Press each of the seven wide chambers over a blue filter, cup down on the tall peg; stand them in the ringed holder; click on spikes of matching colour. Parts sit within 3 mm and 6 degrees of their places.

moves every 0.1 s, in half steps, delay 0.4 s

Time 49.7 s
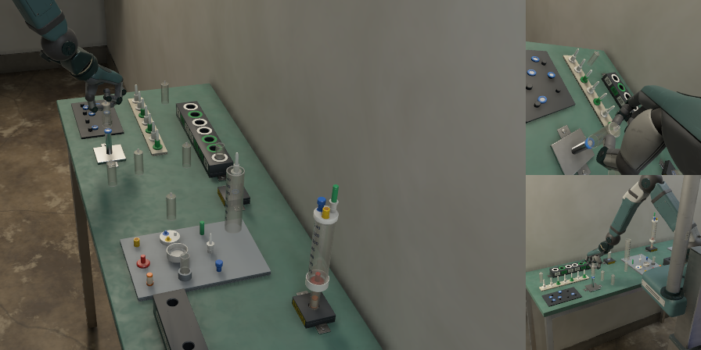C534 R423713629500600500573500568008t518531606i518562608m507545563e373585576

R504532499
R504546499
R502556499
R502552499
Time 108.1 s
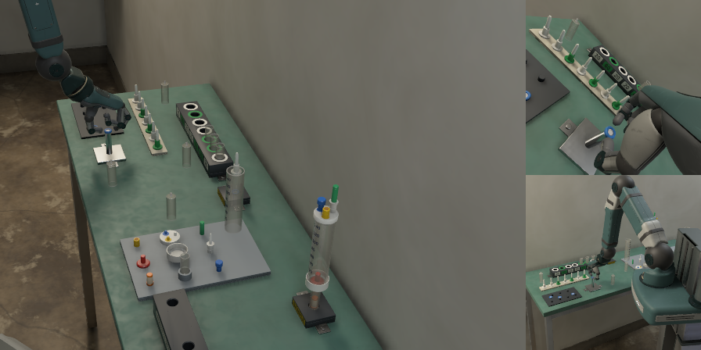C534 R423728629500600500592500540015t518525607i517567608m506544567e377591605

hold
R502502499t500499500i500502500
R504492491500502500500
R506482478500506500500t500499500
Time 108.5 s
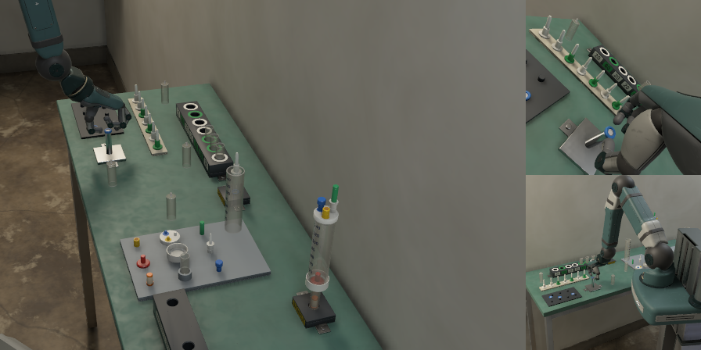C534 R423728629500600500592500540015t517526607i517568608m506543574e377591605

R512484447500514500500
R518494416500522500500
R523504396500526500500
R526508391498526501500
R521510405498524501500
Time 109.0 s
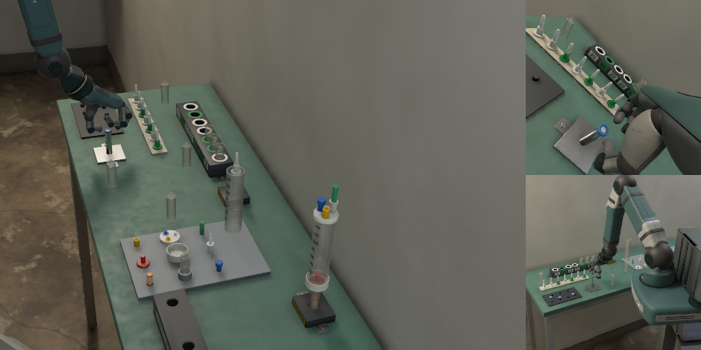C534 R423727627500600500593500538017t517525606i517570608m506543574e377589603

R517510427500518500500
R509508458500510500500
hold
R503502495
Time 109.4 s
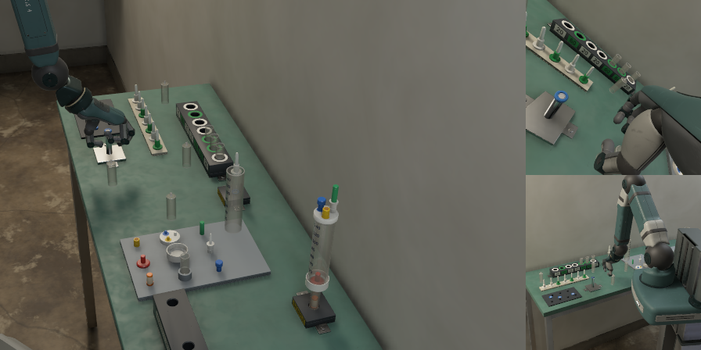C534 R427726608500600500598500522018t517524606i517570608m506543574e379588593

hold
R501502498500500500500
hold
R500510500
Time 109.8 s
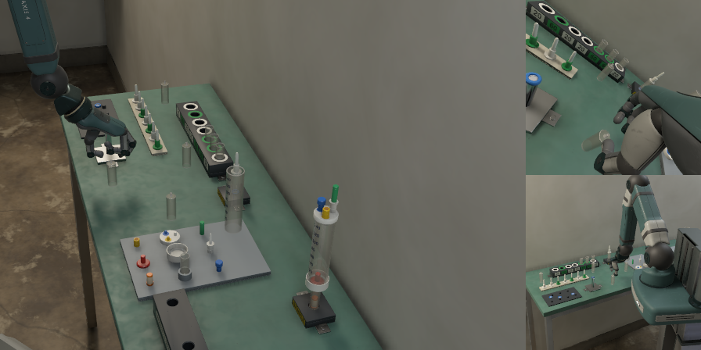C534 R429727598500600500599500513018t517524607i517570608m506543574e381589588

R502522501
R502532501
R500536500
R500530500
